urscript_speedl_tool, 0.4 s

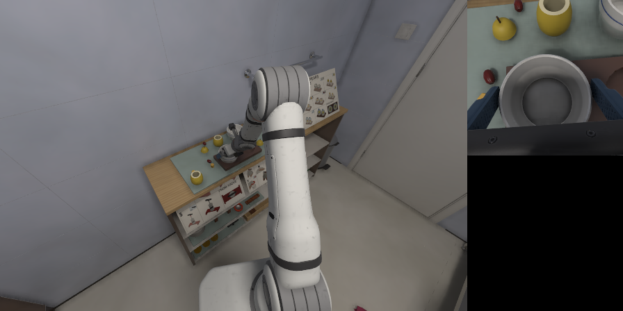R -28 633 674, -37 78 50, 81 1 59, 110. Camera 1502, 0 70 72, 100 0 0

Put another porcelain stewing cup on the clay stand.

speedl(in_tool([0.030, 0.000, -0.037, 0.00, 0.00, 0.00]), a=5)
rq_move(0)
